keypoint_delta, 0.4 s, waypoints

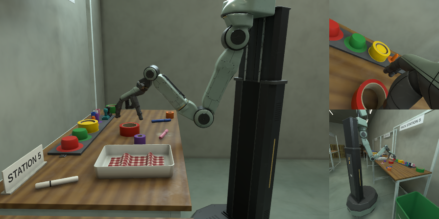R -186 307 1213, 0 100 0, -94 0 35, 115, tips 19 -13 148, 30 125 149, 8 126 150, -14 48 80. Base. Camera 1246, 0 22 98, 100 -1 0

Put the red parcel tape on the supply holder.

R501536502493500499505500494t500508501i500497500m500497500r500500499
